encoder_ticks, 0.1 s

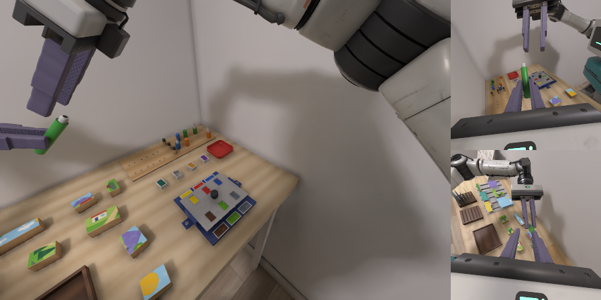R joints 117 3 -81 67 -56 66 -17, 457 197 1170, 5 69 -72, 100 -8 0, 33. L joints 105 76 -96 85 -20 75 -74, 481 269 1093, 16 -93 -33, -98 -18 1, 18. Torso joints 286. Base. Head -12 38. Camera 154 -18 1268, 77 -16 -62, -21 -98 0
3374,2084,1122,2806,1412,2804,1854,33,3239,2909,959,3014,1819,2903,1202,18,286,0,0,2048,1912,2480

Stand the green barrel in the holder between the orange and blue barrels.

3358,2062,1130,2780,1417,2801,1816,33,3197,2854,991,2895,1888,3066,1124,14,288,0,0,2048,1912,2480
